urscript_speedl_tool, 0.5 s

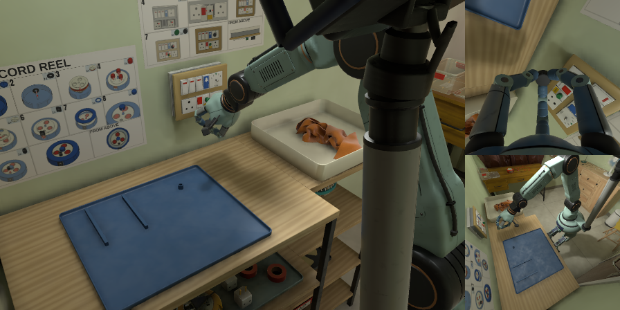R -61 504 984, -41 70 59, -39 -71 58, 18, tips 0 -16 146, 15 9 146, -15 9 145. Base. Camera 663, 1 53 85, 100 -1 0

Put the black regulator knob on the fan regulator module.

speedl(in_tool([-0.134, 0.125, -0.054, -1.17, 0.04, -0.02]), a=5)
rq_move(249)
set_thumb([0.000, 0.010, -0.010])
set_index([-0.009, -0.006, -0.013])
set_middle([0.009, -0.006, -0.011])
set_base([0.000, 0.000, 0.000])
